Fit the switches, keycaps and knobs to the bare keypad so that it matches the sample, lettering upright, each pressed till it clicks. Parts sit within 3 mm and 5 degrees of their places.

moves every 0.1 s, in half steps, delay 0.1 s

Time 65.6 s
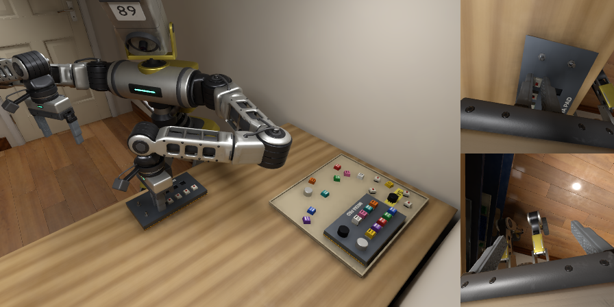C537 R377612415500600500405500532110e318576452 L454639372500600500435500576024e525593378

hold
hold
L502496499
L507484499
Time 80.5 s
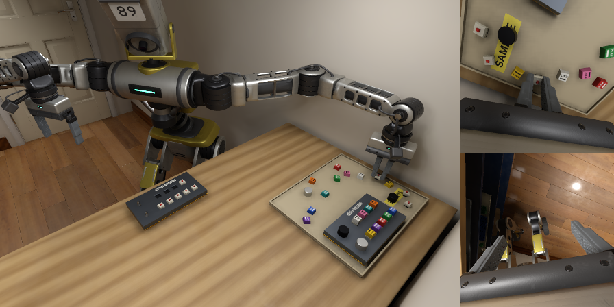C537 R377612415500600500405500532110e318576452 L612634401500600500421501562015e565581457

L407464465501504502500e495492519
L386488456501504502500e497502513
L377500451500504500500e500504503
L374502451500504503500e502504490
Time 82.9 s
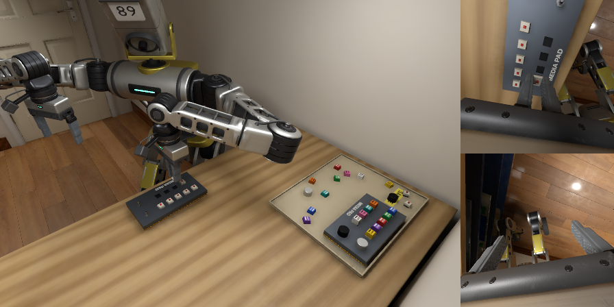C537 R377612415500600500405500532110e318576452 L461631392501600500435501576015e529593380

L499512498
hold
hold
L502508499
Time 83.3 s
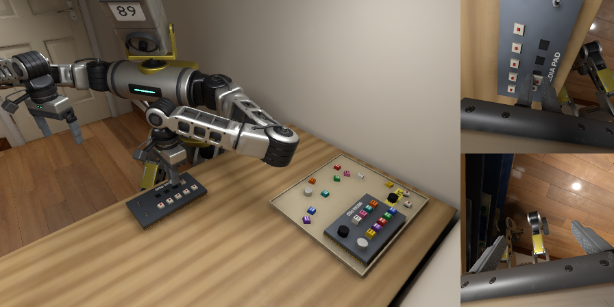C537 R377612415500600500405500532110e318576452 L460633392500600500435500576015e530594380

L503516500
L501520502
L500518500
L500514500
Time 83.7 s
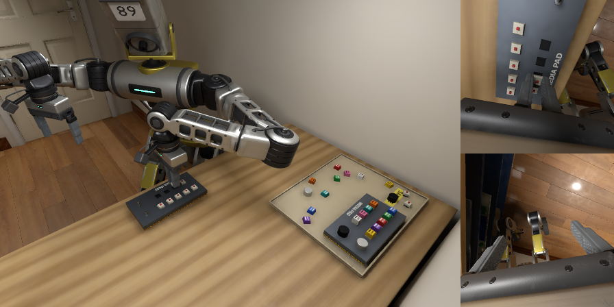C537 R377612415500600500405500532110e318576452 L460637392500600500435500576015e530596381

L500510500
L500510500
L500514500
L500520500e504502502
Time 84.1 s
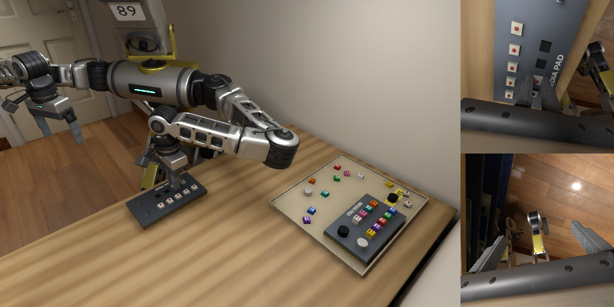C537 R377612415500600500405500532110e318576452 L460638392500600499435501576015e530596381

L500522500
L500520500503500500500
hold
hold
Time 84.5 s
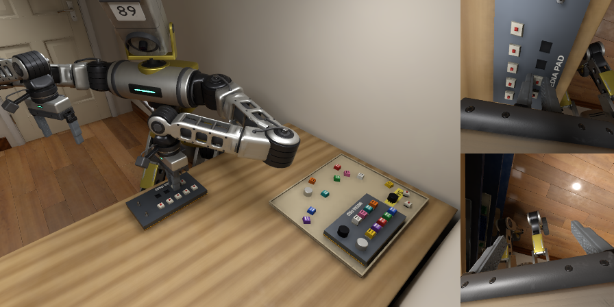C537 R377612416500600500405500532110e318577452 L460639392500600500435500576015e531596381

L501510502
L501504502502500499510
L500502500502500499507
L500500500500500500500
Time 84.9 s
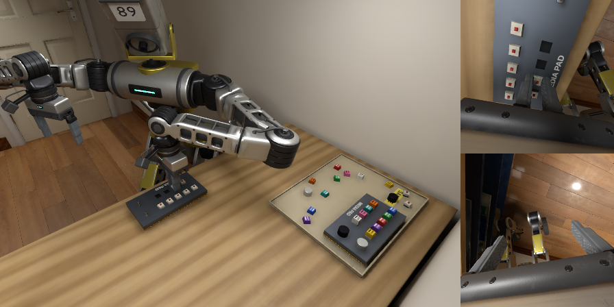C537 R377612415500600500405500532110e318577452 L460639392500600500435500576022e531596381

hold
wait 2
L500496500
L503480500
L512464498
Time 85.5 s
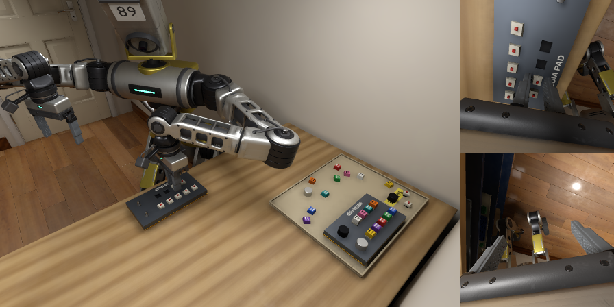C537 R377612415500600500405500532110e318577452 L461637392500600500435500576022e531595381

L539462491500498500500
L571466483500494500500
L600480477500492500500
L619494472500492500500
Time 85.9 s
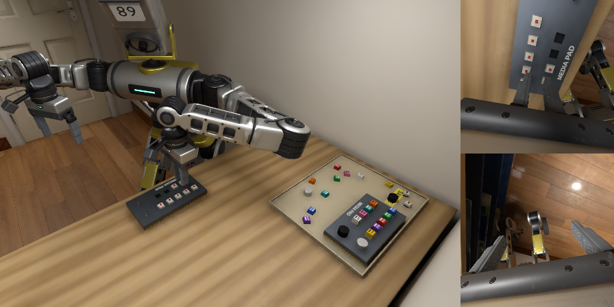C537 R377612415500600500405500532110e318577452 L472630389500600500432500574022e546591393

L626502471502492499500
L628500470500492497500
L627500469499492498500
L628500470500492500500
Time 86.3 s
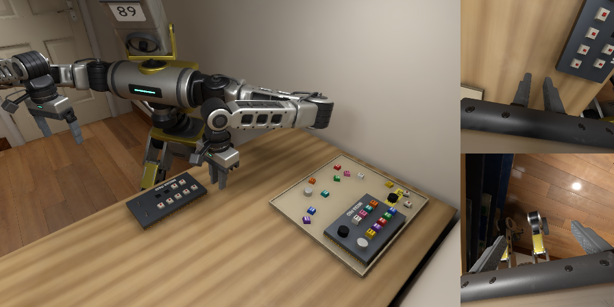C537 R377612415500600500405500532110e318577452 L500630383500600500428500569022e563585422

L626500471500492500500e521484592
L628500473499492498500e511492574
L627500476499492498500e506494557
L628500483500492497500
